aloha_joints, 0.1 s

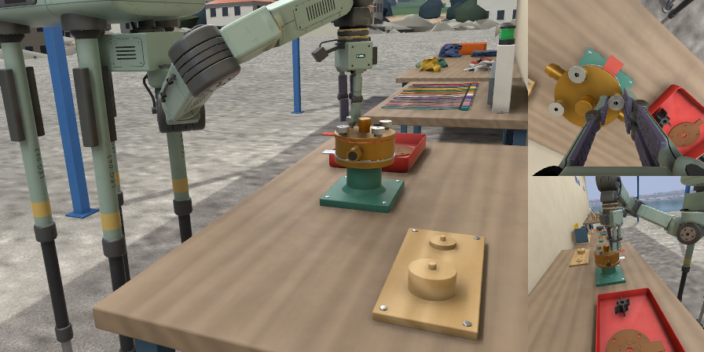R joints 53 108 -65 110 -64 106 -151, 628 49 170, 0 0 -100, -59 81 0, 23. Torso joints 581. Base. Camera 901 -967 350, -41 86 -29, 91 42 -5
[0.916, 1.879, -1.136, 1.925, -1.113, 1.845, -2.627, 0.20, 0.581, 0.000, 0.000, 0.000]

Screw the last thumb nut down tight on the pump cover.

[0.917, 1.871, -1.145, 1.933, -1.122, 1.838, -2.625, 0.15, 0.581, 0.000, 0.000, 0.000]
